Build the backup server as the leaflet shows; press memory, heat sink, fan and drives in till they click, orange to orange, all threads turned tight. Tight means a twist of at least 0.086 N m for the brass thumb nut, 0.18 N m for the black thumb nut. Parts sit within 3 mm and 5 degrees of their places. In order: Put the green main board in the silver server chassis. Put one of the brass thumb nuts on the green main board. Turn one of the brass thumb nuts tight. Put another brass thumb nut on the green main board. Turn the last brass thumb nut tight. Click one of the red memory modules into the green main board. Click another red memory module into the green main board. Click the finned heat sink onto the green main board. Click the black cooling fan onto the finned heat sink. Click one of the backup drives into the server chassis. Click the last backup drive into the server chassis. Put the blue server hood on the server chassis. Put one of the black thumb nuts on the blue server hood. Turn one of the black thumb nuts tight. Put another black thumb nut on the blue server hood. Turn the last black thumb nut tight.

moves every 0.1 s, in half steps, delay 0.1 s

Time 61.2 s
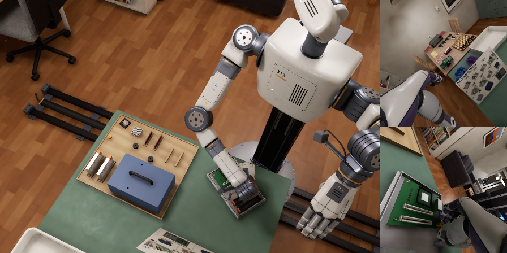C559 R571865404530595512489491599017t514531624i524563626m506563625r491540564l478539558e518795434 L585724322500600500562500578096t515512623i521394624m504394625r487393622l472396602e669722335

R499502498i500494500
Rt500499500i500495500m500495500
R498500501500506500500t501504499i499498499m500498499r500500499
R497502502500542500500t501511497i498495498m500495498r500500497l501500498
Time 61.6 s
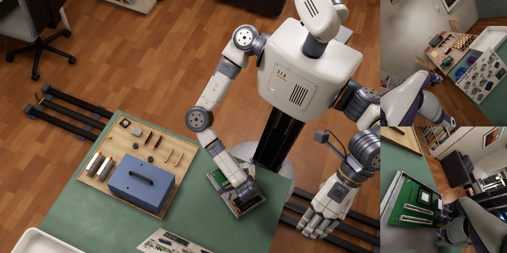C559 R571866404530595512489491599010t515533625i524559626m506559626r490540566l478539560e518795434 L585724322500600500562500578096t515512623i521394624m504394625r487393622l472396602e669722335

R498502504500582500500t502518494i498493497m500493496
R497500507500602500500t503518494r500500497l501501497e441522597
R498500508499606498500i499491497m499491496r500500497l501500497
R501500509499606498500
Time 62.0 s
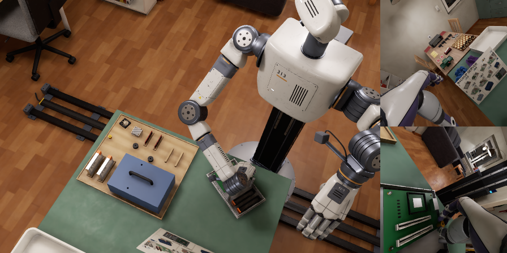C559 R570866404531595494543492590007t513536624i524558625m507558625r490540563l479540557e508799452 L585724322500600500562500578096t515512623i521394624m504394625r487393622l472396602e669722335

R501500509499600498500i498492497r500500497l500500498
R500498504499566498500t505517494r500500497l500500498
R499500503t504513496i498495498m500494497r500500498
Rt501504499i500498500m500498499r500500501l501500500
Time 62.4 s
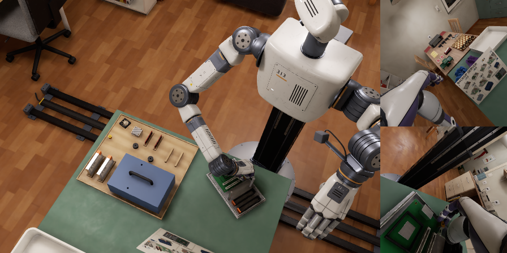C559 R570866404523595478584492553006t513536624i524557625m506557625r490540560l479540554e503802468 L585724322500600500562500578096t515512623i521394624m504394625r487393622l472396602e669722335

R498500501500494500500t500499500i501501500m500501500l500500501
R499500498500460500500t500497500i501503500m500503500
R498500497500420500500t500495500i500505500m500504500l500500501
R498500494501398502500i500504500e536476379
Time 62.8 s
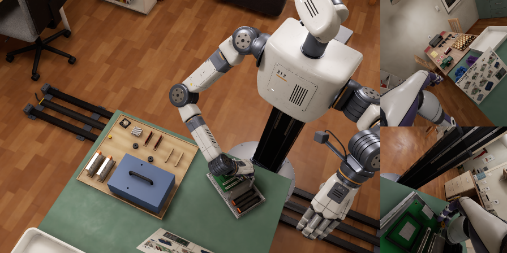C559 R570866405527595482574492567011t513533624i525559625m506560626r490540561l478540555e505801459 L585724322500600500562500578096t515512623i521394624m504394625r487393622l472396602e669722335

R501500490501394502500t502501500i499495500m501499500r500501505l501499504
R502500489501394502500t503501500i499495500m501499500
R503498493501400502500t502501500i499494500
R502498496501434502500t501503499i499498499m500498499l500500501
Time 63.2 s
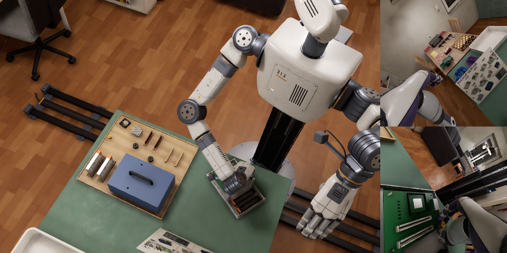C559 R570866404532595505509492599012t515532624i524558626m507561626r490540565l479539559e516796438 L585724322500600500562500578096t515512623i521394624m504394625r487393622l472396602e669722335

R501500497501480502500t501509498i499495498m499495498r500500499l500501499
R499502503500536500500t501515496i498492497m499493497r500500497l500500497e479506526
R499500506500580500500t501508498i499494498m500496498l501500497
R498500508500602500500t501508498i499493498r500500497l501501497
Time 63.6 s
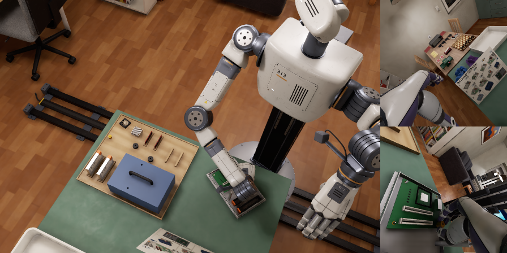C559 R570866404531595506508491599008t514535624i524557626m506558625r490540564l479539557e513797441 L585724322500600500562500578096t515512623i521394624m504394625r487393622l472396602e669722335

R500500507499606498500t502510497m500496498r500500497l501501498
R500500507499606498500t503512496i498493497m500495498l500500498e453520619
R502498506499600498500t504514495i498493497m499494497r500500497l500500498
R500498504499564498500t504514495m499493497l500500498
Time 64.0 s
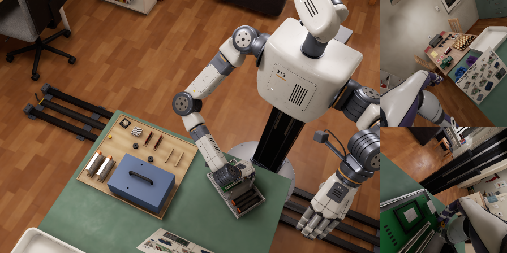C559 R570866404527595483573491568007t513535624i524556625m506559624r490540561l479540555e504801464 L585724322500600500562500578096t515512623i521394624m504394625r487393622l472396602e669722335

R499498503499526498500t503510497i499494498m500495498
Rt501503499i500498499m501498499r500500501l500500501
R500498500500494500500t500498500i500501500m501501500
R499500498500458500500t500496500i500503500m500503500
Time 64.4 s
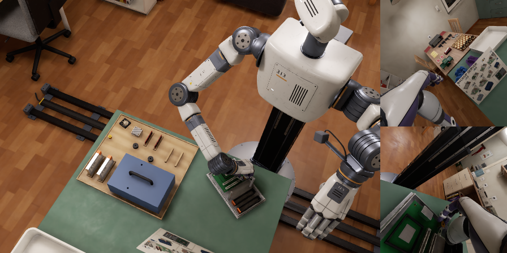C559 R570866405523595478585491552008t513535624i524557625m507559625r490540560l479540554e503802467 L585724322500600500562500578096t515512623i521394624m504394625r487393622l472396602e669722335

R498500497498418501500i500503500m500503500
R497500492500398500500
R501500490501394502500t502504501i500496501m500496501r500500506l500499505
R503500491501392502500t502504501i500496500e557470385
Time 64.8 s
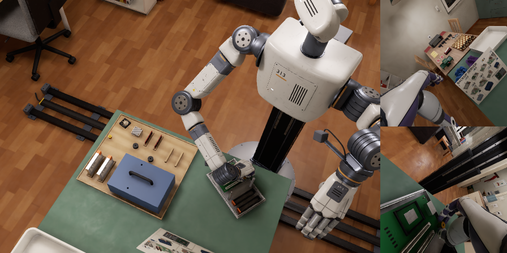C559 R570866404532595493545492589015t513532624i524560625m507562625r490540561l478540555e510799447 L585724322500600500562500578096t515512623i521394624m504394625r487393622l472396602e669722335

R503500493501398502500i500494500m500495500e556470399
R502498496501434502500t500501500i499497499m500499499
R502500499501480502500t500507498i498494498m500496498r500500499l501500500
R499500503500536500500t500514495i498492497m499494497r500500497l501501497
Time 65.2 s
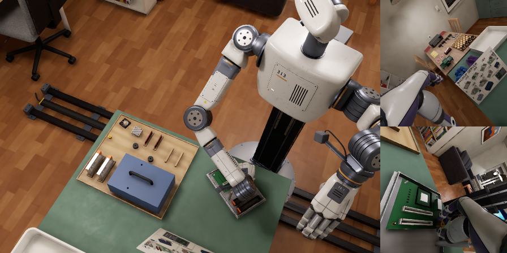C559 R571866404530595511490491599010t515533625i524557626m507559626r490540566l478539559e518795435 L586724322500600500562500578096t515512623i521394624m504394625r487393622l472396602e669722335

R499502506500580500500t501518493i498489496m499491496
R498500508500602500500t501517494r500500497
R498500508499604498500r500500497l500500498e445520610
R501500509499606498500l500500498
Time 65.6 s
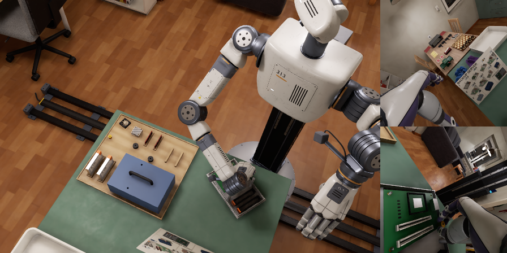C559 R570866404531595494543491590006t513535624i525555626m506557625r490540563l479540557e508799452 L585724322500600500562500578096t515512623i521394624m504394625r487393622l472396602e669722335

R502498506500600500500t504517494r500500497l500500498
R500498504500564500500r500500497l501501498
Rt503513496i498494498m500494498r500500498l500500498
R500500500497504499500t501504499i499498499m500498499r500500501l500500501
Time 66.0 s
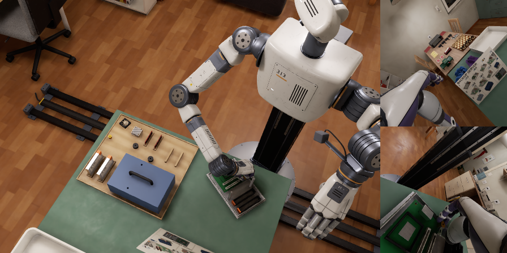C559 R570866405523595479585491553006t513535624i525555625m506558625r491540559l479540554e503802467 L585724322500600500562500578096t515512623i521394624m504394625r487393622l472396602e669722335

R500500500497494499500t500499500i500501500m500501500
R499500498500458500500t500497500i500503500m500503500
R497500495500418500500t500495500i500505500m500505500
R497500492500398500500t501495500i500508500m500505500r500500502l500500502
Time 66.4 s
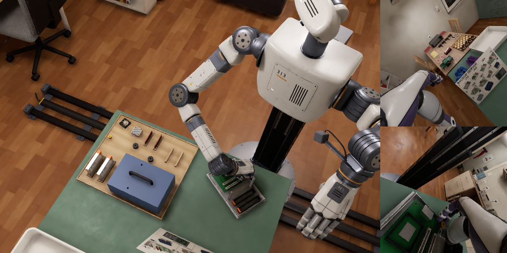C559 R570866405527595483573492567011t513533624i524557626m506560626r491540561l479540555e505801459 L585724322500600500562500578096t515512623i521394624m504394625r487393622l472396602e669722335

R502500492501394502500t502497500i500506500r500500503
R503500493501392502500t502500500m500501500r499501503e557470385
R503500493501398502500i499500500r500500502l500500502
R500498496501434502500r500500502
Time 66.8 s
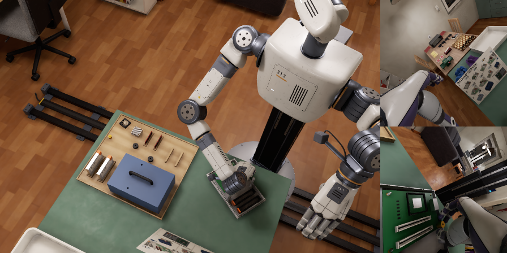C559 R571866404532595505509492599020t514530624i524564626m506564626r490540564l478540557e516795437 L585724322500600500562500578096t515512623i521394624m504394625r487393622l472396602e669722335

R499500498501474502500r500500502
Rl500500501
hold
hold
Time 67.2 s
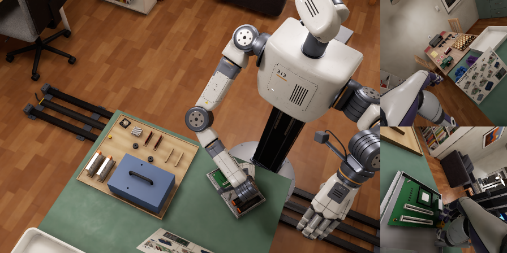C559 R570866404530595512489491599018t515530624i524563626m506564626r490540566l478540559e518795434 L585724322500600500562500578096t515512623i521394624m504394625r487393622l472396602e669722335

R503498501t500504500i500494500m500495500l501499501
R503498501500498500500
Rt500504500i500494500m500494500
R500500500500508500500t500499500i500494500m500494500
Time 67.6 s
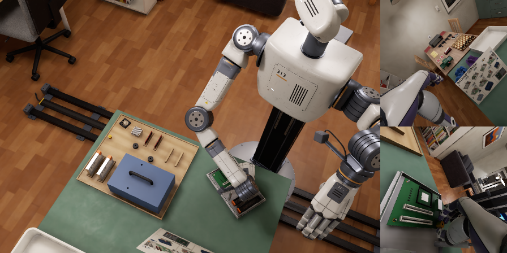C559 R571866404530595512488491599013t515532624i524559626m506560626r490540566l479539560e518795434 L585724322500600500562500578096t515512623i521394624m504394625r487393622l472396602e669722335

R499500503500544500500t500499500i500499500m500494500
R499502506500580500500t500504499i499496499m500498499
R497502507500600500500t501511497i499494497m500497497r500500498l500500498e442522595
R497500507497606499500t502517495i498491497m500494496r500500497
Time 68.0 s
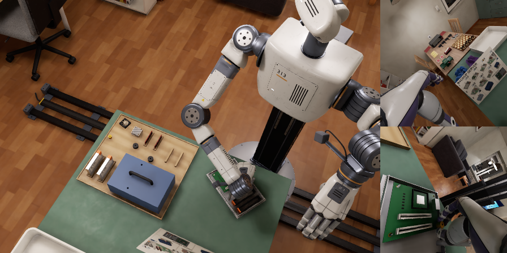C559 R571866404531595500525491596009t514533624i524557626m506556626r490540566l479539560e511798446 L585724322500600500562500578096t515512623i521394624m504394625r487393622l472396602e669722335

R500500507499608498500t503517494i498491496m500493496l501500497
R502498506499600498500m499491496r500500497
R500498504499564498500r500500497l501501497
Rt503512497i499493498m499494497r500500498l500500498
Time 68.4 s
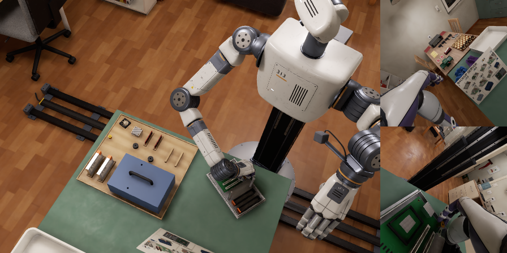C559 R570866405524595479582492556006t514535624i524556625m506556625r490540563l479539557e503802467 L585724322500600500562500578096t515512623i521394624m504394625r487393622l472396602e669722335

R498498501500504500500t501504499i500498499m501498499r500500501l500500501
R498498501500494500500t500499500i500501500m501502500
R497500499500458500500t500497500i500503500m501504500
R498500497500418500500t500495500i500505500m500504500
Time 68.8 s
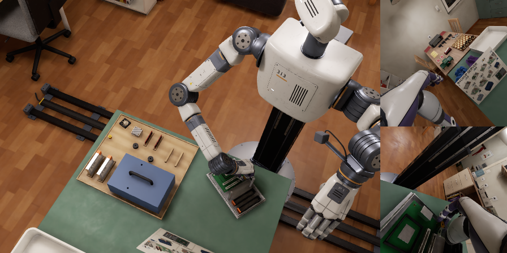C559 R570866405524595479583491556009t514533624i524557625m506558626r490540563l479539557e504801465 L585724322500600500562500578096t515512623i521394624m504394625r487393622l472396602e669722335

R497500492500398500500i500504500e536476379
R501500490501392502500t501506500i499495500m500499500r500500503l500500503e547472377
R502500492501392502500t501506500i499495500m500499500e556472388
R503500493501400502500i500494500l500500502
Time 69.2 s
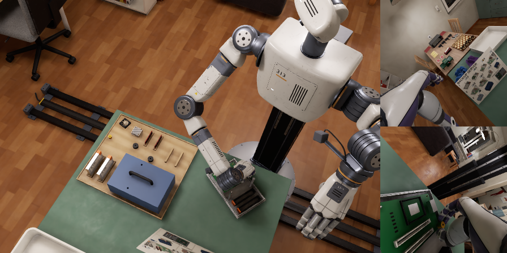C559 R570866404532595499527492596012t514532624i524559626m506561626r490540565l479539558e513797442 L585724322500600500562500578096t515512623i521394624m504394625r487393622l472396602e669722335

R502498496501434502500i500497499m500498499
R502500499501480502500t501509497i499494498m500495498r500500498l500500498
R499500503500536500500t501515495i498492497m499493497r500500497
R499502506500580500500t500512496i498493497m499495498l501500497
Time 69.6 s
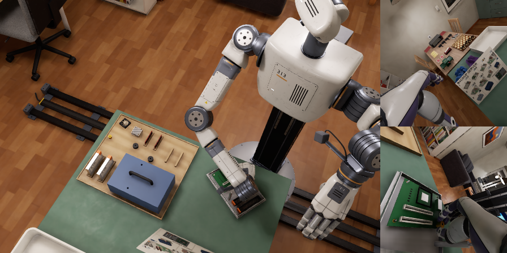C559 R571866404530595510493491599008t515535624i524557626m507559625r490540565l479539559e516796437 L585724322500600500562500578096t515512623i521394624m504394625r487393622l472396602e669722335

R498500508500602500500t501512496i498492497m500494498r500500497e441522597
R501500509500606500500t502514496i498491497m500494498r500500497l501501497
R503500508499606498500t503516495
R503500508499600498500t503517494i498491497m499493497r500500497l500500498
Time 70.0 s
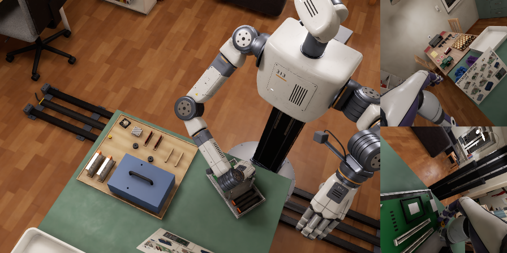C559 R570866404529595489559491580007t513535624i524556625m506558625r490540561l479540555e506800458 L585724322500600500562500578096t515512623i521394624m504394625r487393622l472396602e669722335

R502498506499564498500r500500497l500500498
R501500502499526498500t503513496i498494498m500495498r500500498
R500500500t501504499i499498499m500498499r500500501l500501500
R500498500498494501500t501499500i500501500m500501500l500500501
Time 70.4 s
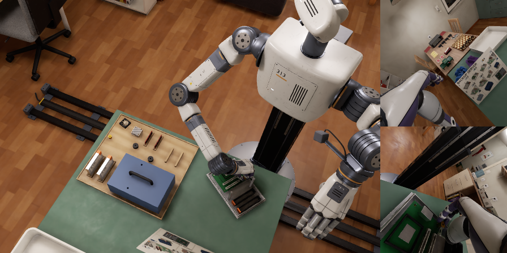C559 R570866405523595478585491552006t513535624i524555626m506558625r491540559l479540553e503802468 L585724322500600500562500578096t515512623i521394624m504394625r487393622l472396602e669722335

R499500498498458501500t500497500i500503500m500503500
R500500496500420500500t500495500i500505500m500505500
R500500493500398500500t501495500i500508500m501506500r500500502l500500502e536476379
R501500490501394502500t502501500i500496500m501496500r499500506l500499505
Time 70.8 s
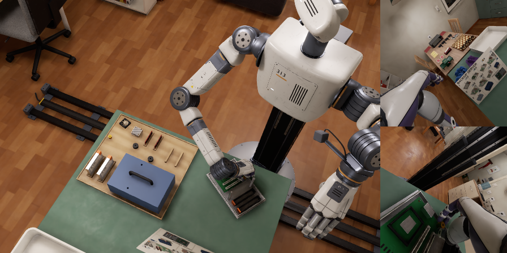C559 R570866405530595487560492579015t513531624i524559626m506562625r491540560l479540554e507799453 L585724322500600500562500578096t515512623i521394624m504394625r487393622l472396602e669722335

R500500493501392502500t502502500i500494500m500495500
R501500494501400502500t501502500i499493500m500495500
R502500496501436502500i499499499m500495500
R501500497501480502500m500495500
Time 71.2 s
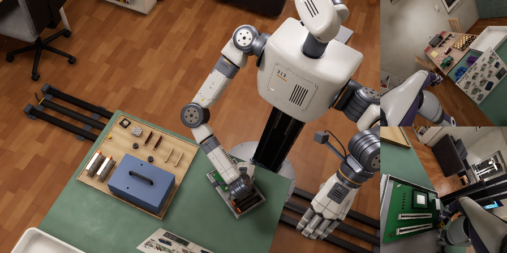C559 R571866404532595508500492600011t515532624i525557626m506558625r490540566l478539559e516796438 L585724322500600500562500578096t515512623i521394624m504394625r487393622l472396602e669722335

R498500501501536502500m500494500
R496500505500580500500t501506498i499494498m500498498r500500499e451516568
R497502507500602500500t501511497i499491498m499496497r500500497l501501498
R497500507500606500500t501515495i498490497m499494495
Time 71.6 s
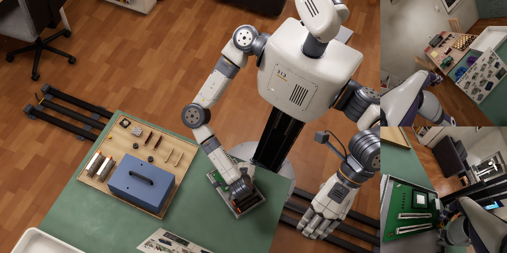C559 R571866404532595500525491596009t515533624i524557625m507556626r490540566l478539559e510798446 L585724322500600500562500578096t515512623i521394624m504394625r487393622l472396602e669722335

R500500507500608500500t502515495i498491497m499492496r500500497l501501497
R502500506497600499500t503515495i498491497r500500497
R500498504497566499500l501500498e476506577
Rt502511497i498493498m500494497l500500499
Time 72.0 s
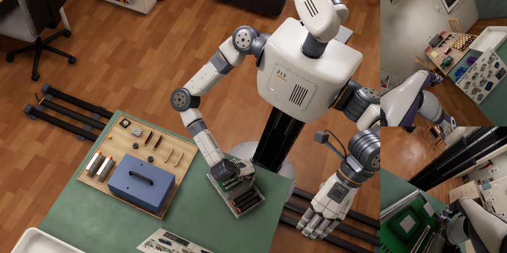C559 R571866405524595479582492557006t514534624i524555625m506556625r490540562l479540556e503802467 L585724322500600500562500578096t515512623i521394624m504394625r487393622l472396602e669722335

Rt501504499i499498499m500498499r500500501
R497500499500494500500t500499500i500502500m500501500l500500501
R496500498500460500500t500497500i500503500m500503500
R498500497500420500500t500496500i500504500m500504500
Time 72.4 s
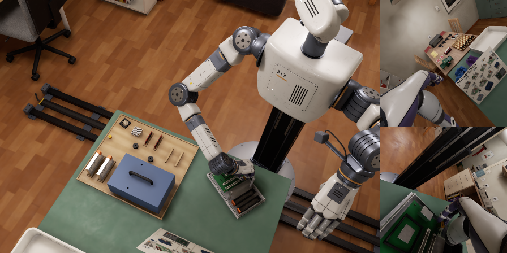C559 R570866405524595479582492556009t514533624i524557626m506558626r490540562l479540556e503801464 L585724322500600500562500578096t515512623i521394624m504394625r487393622l472396602e669722335

R498500494500398500500
R502500492503394501500t500500499
R502500492501394502500t501501500i500504500m500503500r500500502l500500501
R503500493501400502500l500500502e557472401
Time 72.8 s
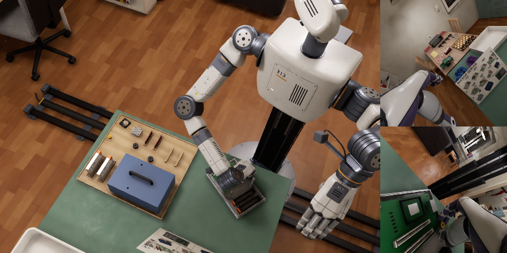C559 R571866404532595499527492596015t514531623i524560626m506561626r490540563l479540556e513797442 L585724322500600500562500578096t515512623i521394624m504394625r487393622l472396602e669722335

R502500496501434502500t501499501r500500502l500499502
Rr500500502l501499502
R498500501
hold
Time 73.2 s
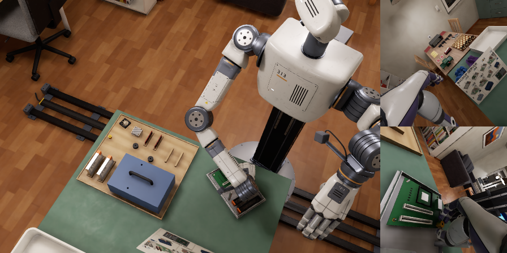C559 R571866404530595512489491599018t515530624i524564626m506563626r490540565l479539559e518794434 L585724322500600500562500578096t515512623i521394624m504394625r487393622l472396602e669722335

R500500500500500500500
Rt500505500i500494500m500494500
R502500499500498500500
R499500498t500505500i500494500m500494500
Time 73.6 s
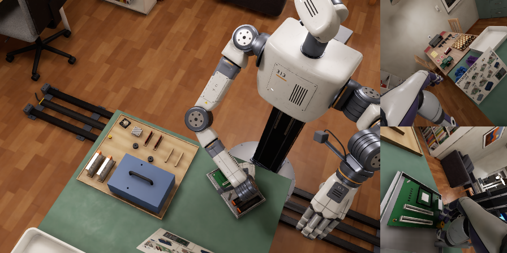C559 R571866404530595512489491599014t515532624i524561626m506561626r490540566l479539559e518794434 L585724322500600500562500578096t515512623i521394624m504394625r487393622l472396602e669722335

Rt501500500i500493499m500494499
R498500501500524500500t501503499i499497499m500498499
R498500504500564500500t501509497i498495498m500495497r500501499l500500499
R497500507500594500500t502516495i498493497m500494496r500500497l500500497
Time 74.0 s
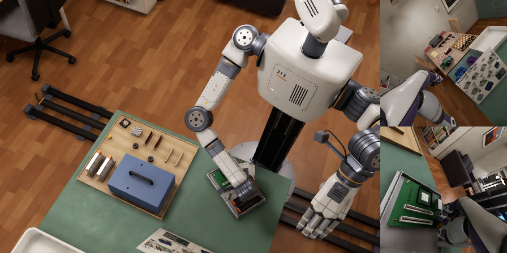C559 R571866404531595508500491600009t515533624i524557626m506557626r490540566l479539559e515796439 L585724322500600500562500578096t515512623i521394624m504394625r487393622l472396602e669722335

R498500508499604498500i498492497m500493496l501500497
R500500507499606498500t502516495i498492497m500492497r500500497e448520615
R500498507500606500500r500500497l501501498
R500498507500584500500l500500498
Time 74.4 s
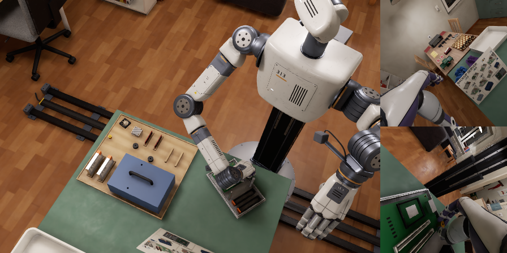C559 R570866404528595486566492575006t514535624i524557625m506557625r490540563l479539556e504801460 L585724322500600500562500578096t515512623i521394624m504394625r487393622l472396602e669722335

R500498504499546498500t503515495m499492496r500500497l500500498
Rt502508498i499496499m500496498r500500499
Rt501500500i501500500m500499500r500500501l500500501
R497500499500478500500t500498500i500502500m500502500
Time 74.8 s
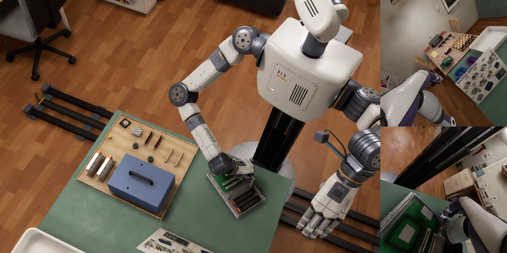C559 R570866405523595478585492552007t513535624i524557626m506557626r490540560l479539554e503802468 L585724322500600500562500578096t515512623i521394624m504394625r487393622l472396602e669722335

R498500497500438500500t500496500i500504500m500504500
R498500494500406500500t500496500i500505500m500504500
R499500491500394500500i500504500m500503500
R502500492501392502500t502506500i500494500m500498499r500500505l500500504e552472381
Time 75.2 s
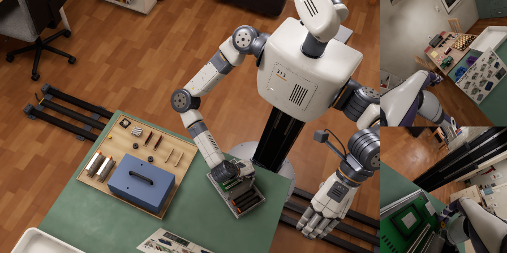C559 R570866404531595490553492585016t513531624i524561626m506562626r490540562l479539555e509799450 L585724322500600500562500578096t515512623i521394624m504394625r487393622l472396602e669722335

R503500493501392502500t502506500i500494500m500498499
R501498494501414502500i500494500
R502498499501456502500i499497499m500498499r500501501
R501500502501510502500t500509497i498494498m500495498r500501498l500500499
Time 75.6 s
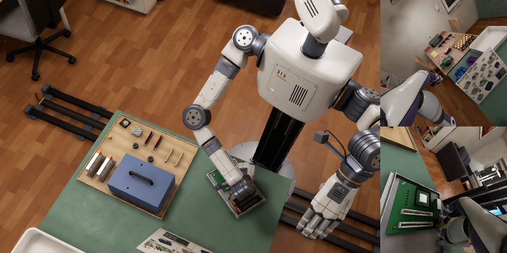C559 R570866404530595511491491599010t516534625i524558626m506560625r490540566l478539559e518795434 L585724322500600500562500578096t515512623i521394624m504394625r487393622l472396602e669722335

R499502506500560500500t500515495i498492497m500493497r500500497l501500497
R497502507500594500500t500517493i498491496m500493497r500500497e446520585
R498500508500604500500t501517494i498490496m499493497r500500497
R501500509500606500500t503517494r500500497l501500498
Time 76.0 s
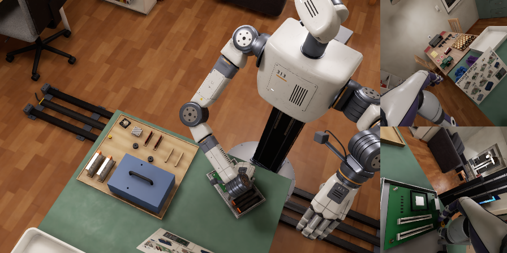C559 R570866404531595497534491594007t513536624i524556625m506558625r490540563l479539557e509798448 L585724322500600500562500578096t515512623i521394624m504394625r487393622l472396602e669722335

R503498508499608498500i498492497r500500497l500500498
R502498506499584498500r500500497l500500498
R502498503499544498500t504517494r500500497l500500498
Rt502509498i499496499m500496499r500500499l500500499
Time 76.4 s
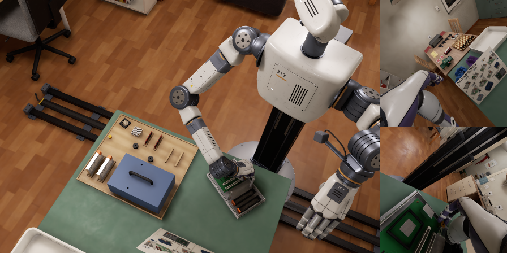C559 R570866405524595479583491554006t513536624i523556625m505558625r491540560l479539554e503802467 L585724322500600500562500578096t515512623i521394624m504394625r487393622l472396602e669722335

Rt501500500i501500500m500499500r500500502l500500501
R499498498498478501500t500498500i500502500m500502500r500500502
R498500497498438501500t500496500i500504500m500504500e513486428
R498500494500408500500i500504500
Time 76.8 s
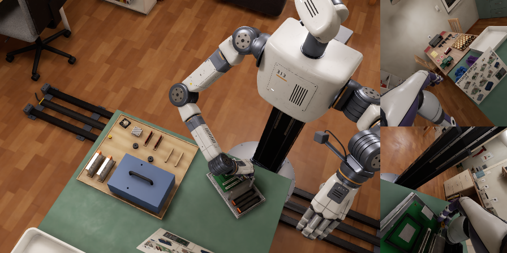C559 R570866405525595480578492562010t513533624i524557625m505560625r491540561l479539555e504801462 L585724322500600500562500578096t515512623i521394624m504394625r487393622l472396602e669722335

R499500491502396499500i500503500m500503500
R502500492501394502500t502502500i500495500m501496500r499500505l500500505
R503500493501392502500t502502500i500495500
R501500494501414502500t502501500i500495500e549474418
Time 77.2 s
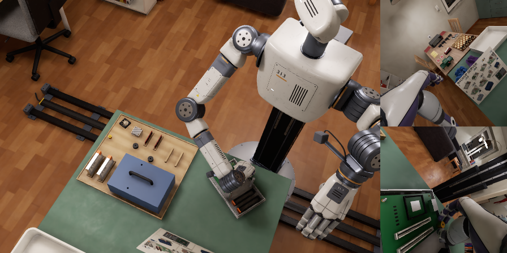C559 R570866404532595502517492598013t514532624i524558626m506561625r490540563l479539557e515797439 L585724321500600500562500578096t515512623i521394624m504394625r487393622l472396602e669722335

R501500497501456502500i499500500m500495500
R498500501501510502500t500501500i499497499m500499500
R498500504500562500500t501508498i499494498m500497498r500500499l501500499
R497502507500594500500t501515496i499491497m500495497r500500497l501500497
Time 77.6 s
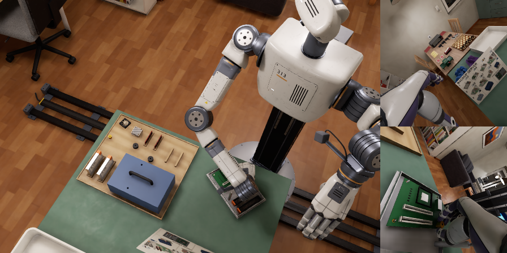C559 R571866404531595509499491600011t515532625i524558626m506558626r490540566l478539560e515796439 L586724322500600500562500578096t515512623i521394624m504394625r487393622l472396602e669722335

R498500508500606500500t502518494i498490496m499493496
R500500507500606500500r500500497e450520614
R502500506500606500500i498492497m499492496r500500497l501500497
R502498506499582498500t504516495
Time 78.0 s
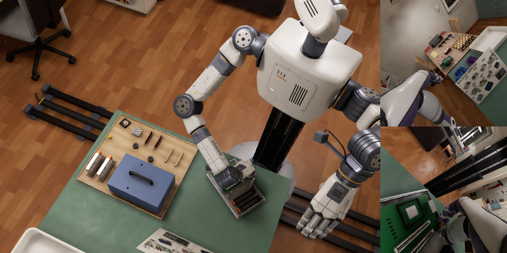C559 R570866404528595486567491574006t513535624i524555625m506557625r490540563l479539557e504801461 L585724322500600500562500578096t515512623i521394624m504394625r487393622l472396602e669722335

R500498504497544499500r500500497
Rt502508498i499496499m500496499r500500499
Rt500500499i499500500m500499500r500500502l500500501
R499500498500476500500t500498500i500502500m500502500r500500502
